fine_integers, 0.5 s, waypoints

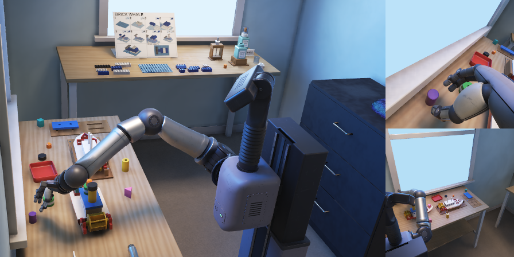R 667 -219 79, 45 7 -89, 16 -99 0, 37, tips 13 14 104, 20 64 106, 5 65 105, -8 34 56. Base. Camera 715 1089 1063, -35 -82 -46, -94 34 11
66679,-21928,7882,-30063,-2397,-7329,3744,1284,1445,10438,1975,6444,10560,497,6453,10514,-847,3385,5590,0,0,0

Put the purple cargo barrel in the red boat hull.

66934,-23436,7041,-30517,0,-7511,3787,1295,1413,10442,1973,6463,10563,494,6472,10518,-864,3383,5555,-6,-17,-1
